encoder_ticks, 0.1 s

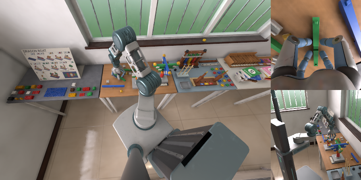R joints 42 -46 44 106 0 30 -58, 568 -88 763, 1 0 -100, 48 88 0, 41, tips 0 -30 157, 30 0 157, 0 30 158, -29 0 157. Torso joints 576. Base. Head -36 61. Camera -7 124 1530, 39 -29 -88, -59 -80 0
2531,1523,2544,3252,2049,2389,1389,41,0,-30,157,30,0,157,0,30,158,-29,0,157,576,0,0,2048,1633,2743

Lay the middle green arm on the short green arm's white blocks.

2532,1523,2543,3252,2049,2389,1389,37,0,-25,157,25,0,157,0,25,158,-25,0,157,576,0,0,2048,1634,2743
